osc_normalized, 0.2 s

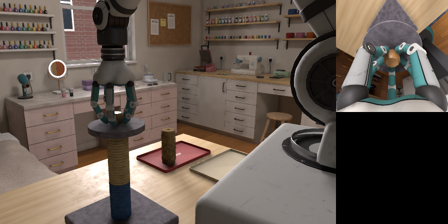R 559 -40 324, 0 0 -100, -93 36 0, 34, tips 0 -24 147, 24 -8 147, 15 20 147, -15 21 147, -24 -8 148. Camera 22 453 519, 58 -78 -25, -80 -60 -1

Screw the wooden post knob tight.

[0.001, 0.000, -0.004, 0.000, -0.003, -0.531, 0.80, 0.000, 0.142, -0.092, -0.183, 0.062, -0.151, -0.115, -0.153, -0.148, 0.114, -0.156, -0.145, 0.185, 0.059, -0.147]
